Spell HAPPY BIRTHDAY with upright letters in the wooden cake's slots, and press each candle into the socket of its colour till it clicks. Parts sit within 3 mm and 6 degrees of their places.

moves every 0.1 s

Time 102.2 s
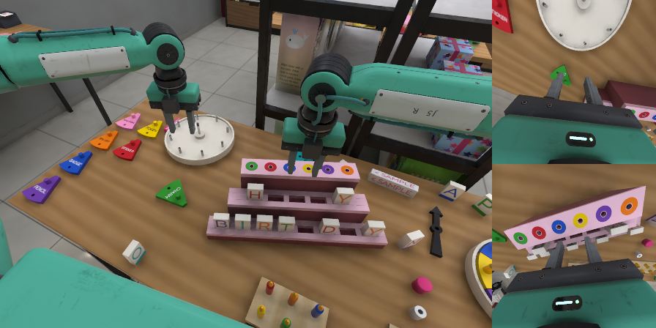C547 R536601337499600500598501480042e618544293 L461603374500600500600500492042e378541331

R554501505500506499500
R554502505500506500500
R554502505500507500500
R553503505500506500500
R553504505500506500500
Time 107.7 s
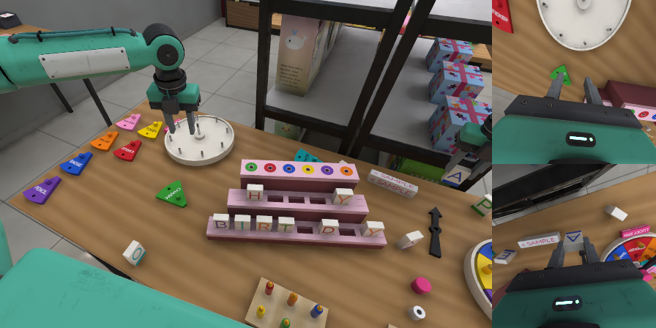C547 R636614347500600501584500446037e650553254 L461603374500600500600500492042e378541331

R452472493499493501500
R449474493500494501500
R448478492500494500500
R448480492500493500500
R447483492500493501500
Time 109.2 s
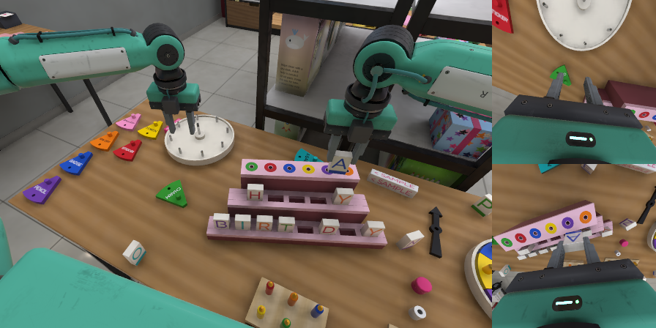C547 R549591337500600499598500480037e626541286 L461603374500600500600500492042e378542331

R446502492501494500500e465497527
R446505492501493501500e463500526
R452511492500494501500e465504523
R461518493500496500500
R475524495
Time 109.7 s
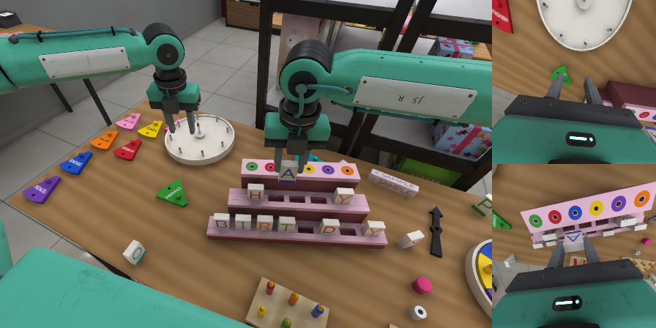C547 R522596334501600500600499491037e608540299 L461603374500600500600500492042e379542331

R490528497
R499526498
R502519498500500501500
R501511498
R501507499
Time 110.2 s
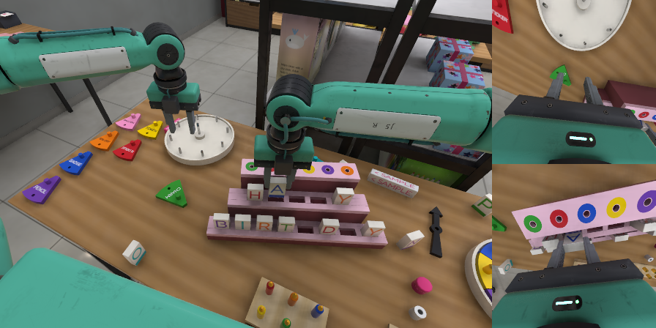C547 R519608333500600500600500491037e606547301 L461603374500600500600500492042e378542331

R500504499
hold
hold
hold
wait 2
R502498498
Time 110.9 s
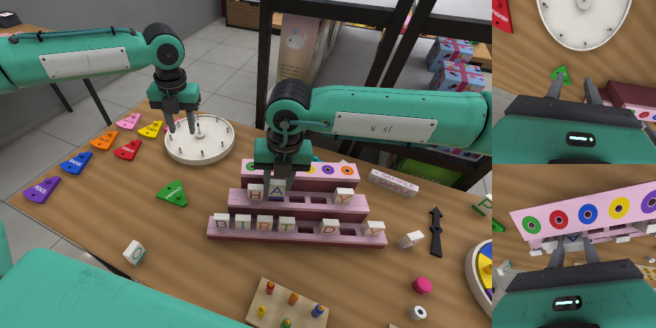C547 R519610333500600500600500491037e606548301 L461603374500600500600500492042e379542331

hold
R502499499
hold
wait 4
R500500498
R500502498
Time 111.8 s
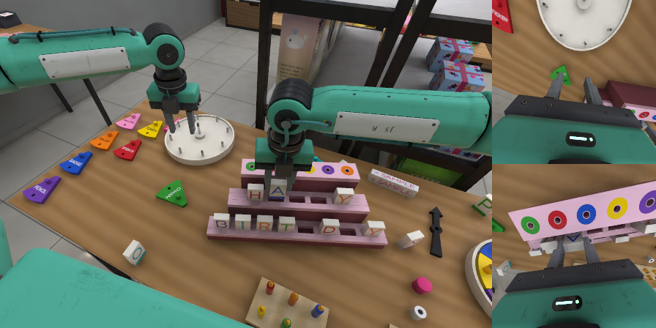C547 R519610333500600500600500491037e606548301 L461603374500600500600500492042e379542331

R500503499
R501504499
R501506499
R501508499
R500508499
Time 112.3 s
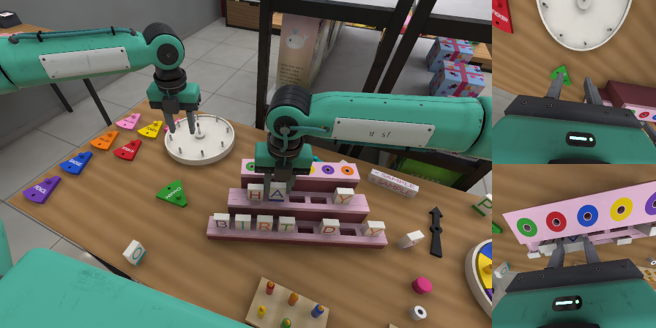C547 R519613333500600500600500491037e606550301 L461603374500600500600500492042e379542331

R500507498
R501504498
hold
hold
R501499499500500500510
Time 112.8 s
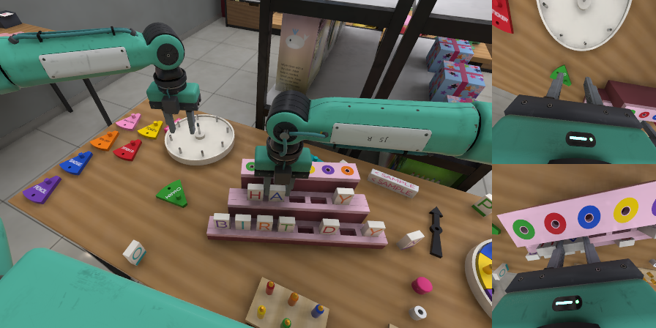C547 R519615333500600500600500491037e606551301 L461603374500600500600500492042e379542331

R501499499500500500505
hold
hold
R500493498
R500483498
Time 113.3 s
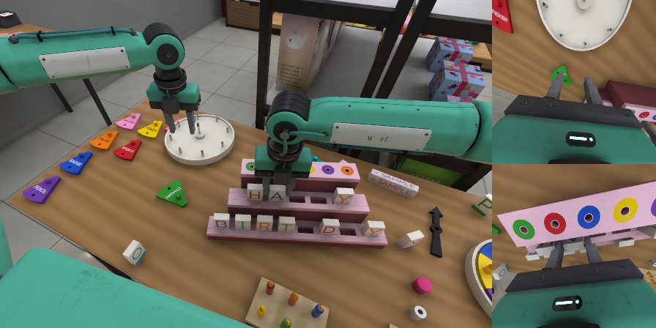C547 R519614333500600500600500491042e606551301 L461603374500600500600500492042e379542331

R506477499
R515478500500502500500
R529484500500505500500
R544489501501509500500
R553493501501512500500e538496474
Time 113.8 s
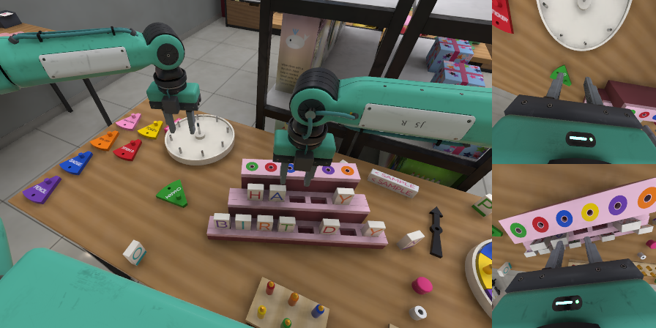C547 R529605333500600500599500486042e616546295 L461603374500600500600500492042e379542331

R555496501501513500500e538496471
R555498501501513499500
R555500501500513499500
R555500501500513499500
R555501501501512500500
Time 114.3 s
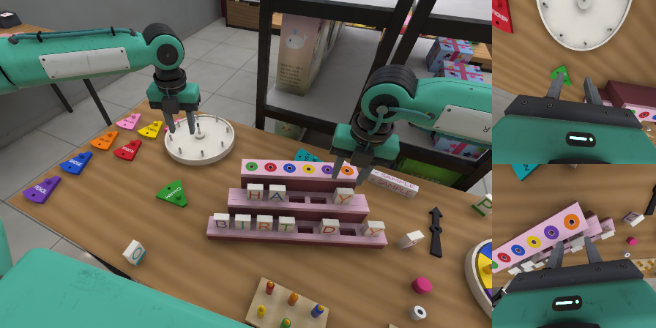C547 R561604334501600501592500460042e635546278 L461603374500600500600500492042e378542331

R555502501501512500500
R555503501501513499500e523502469
R555503501501513499500e520501470
R555503501501513499500e518503471
R554505501500513499500e515504474
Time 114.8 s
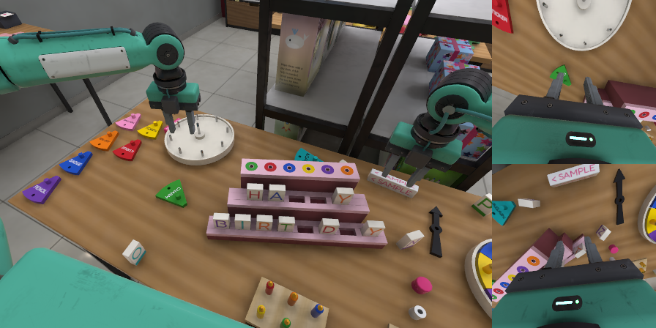C547 R591606335502600503580500440042e647547260 L461603374500600500600500492042e378542331

R554506501500513499500
R555506501501512499500
R554506501501512499500
R553507501501513499500
R553508501501513499500
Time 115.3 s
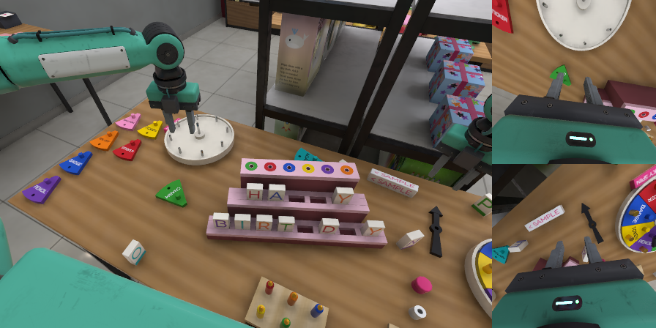C547 R620610335503600503563500422042e653550247 L461602374500600500600500492042e378542331

R554509501500512499500
R554510501500512499500e503503492
R553511501501513498500e502503495
R552513501501513498500e501504497
R550516501501512499500
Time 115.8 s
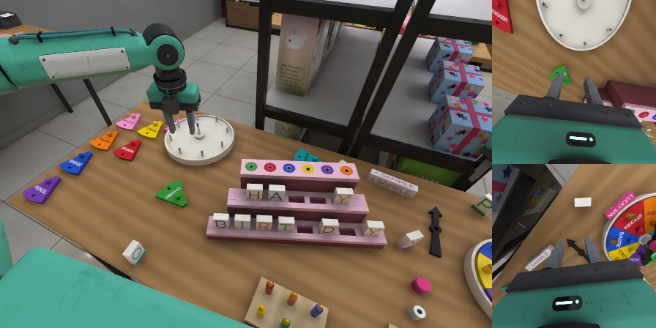C547 R649616336505600502543500409042e655553242 L461603374500600500600500492042e378542331

R545519501501511499500
R535520500500508499500
R521518500
R509514500
R503509499
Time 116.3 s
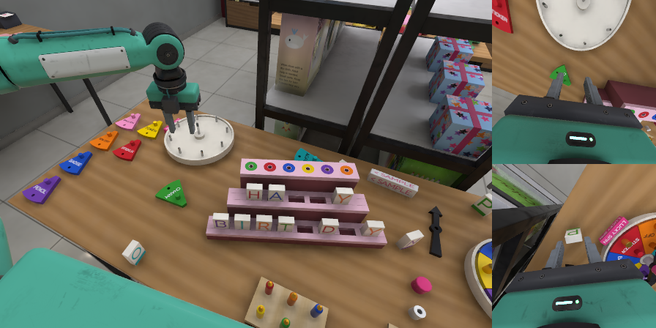C547 R666626336506600502532500405042e655557243 L461603374500600500600500492042e378542331

R500505499
R499503499
hold
hold
hold
hold
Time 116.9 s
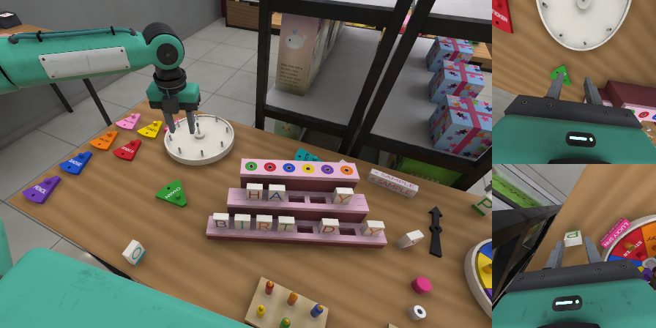C547 R666628336506600502532500405042e655557243 L461603374500600500600500492042e378542331

hold
R498499500
hold
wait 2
R499503499500500500512
R498507499
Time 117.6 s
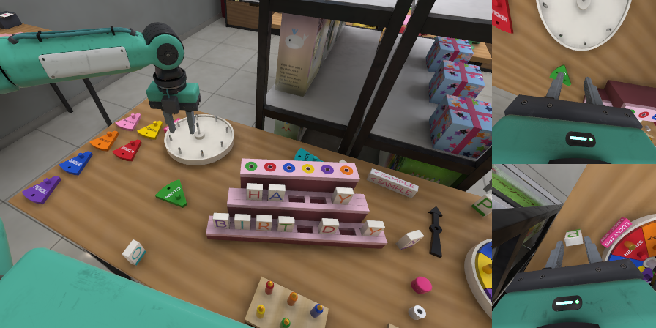C547 R665629336506600502532500405048e655558243 L461603374500600500600500492042e378542331

R498510500
R499510500
R499510499
R499508499
R499505499
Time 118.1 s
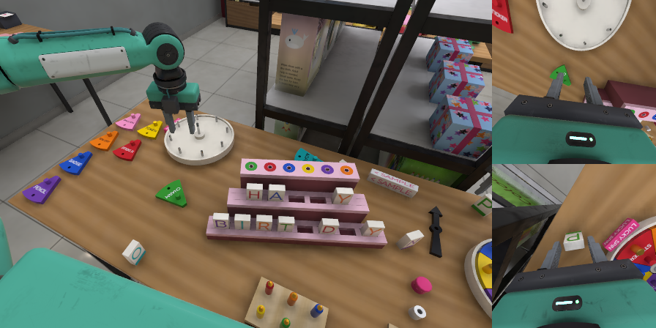C547 R665635336506600502532500405054e654560244 L461603374500600500600500492042e378542331

hold
hold
hold
R500498499500499500474
hold
hold
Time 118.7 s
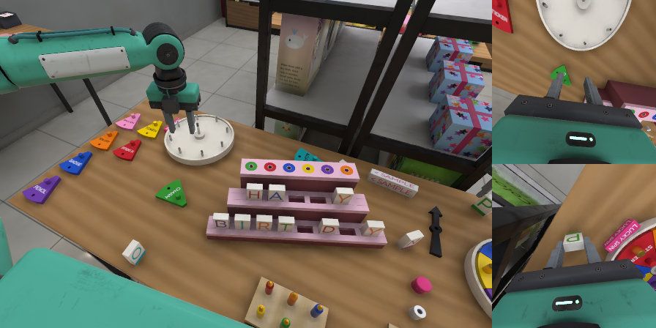C547 R665635336506600502533500406037e654560244 L461603374500600500600500492042e378542331

hold
R499493499
R498481499
R493467499501497500500
R484458499500491500500
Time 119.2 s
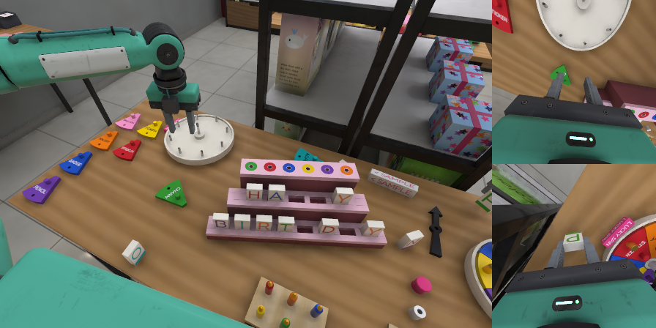C547 R664628336506600503534500406037e655558242 L461603374500600500600500492042e378542331

R474457498500488500500e501482498 Le502501502
R465460497500487500500
R458465497500486500500
R455471497499486500500
R452474497499487500500
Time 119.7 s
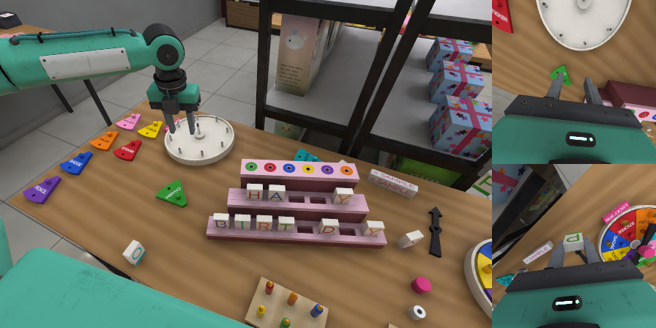C547 R645608336506600504557500418037e655550241 L461603374500600500600500492042e378542331

R451477496500487501500
R450479496500486501500
R450482496500487501500e494489514
R448484496500487500500e493488516
R448485496500486500500
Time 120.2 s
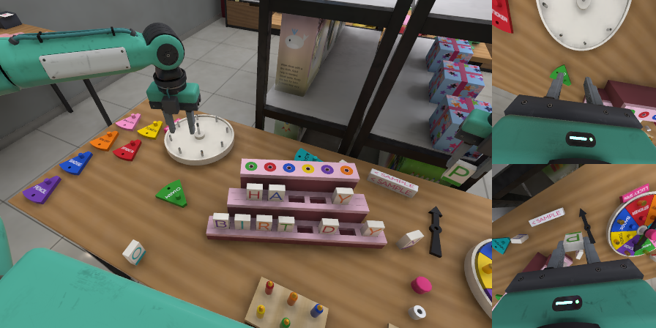C547 R618598334505600506575500434037e653545246 L461603374500600500600500492042e378542331

R447487496500486501500
R448489496499487501500
R448490496500487500500
R447491496500486500500
R447493496500486500500e483494529
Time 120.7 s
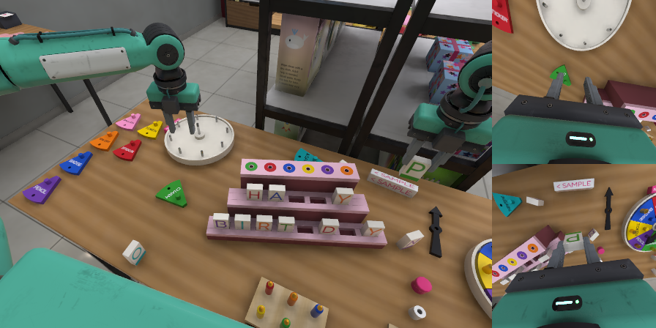C547 R589592333504600506590500456037e647542259 L461603374500600500600500492042e378542331

R447495496500487501500e481492529
R447497495500487501500
R446499495500486501500
R447503496500486500500
R448508496500487500500
